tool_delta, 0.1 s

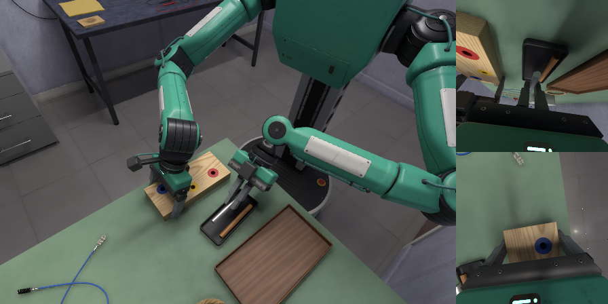R -129 599 335, -24 95 -21, -64 0 77, 100. L 47 559 310, -48 70 -53, 74 0 -67, 11. Camera 617, 5 76 64, 100 -7 0

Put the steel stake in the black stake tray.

R500500500500499500490 L500500500501500501489
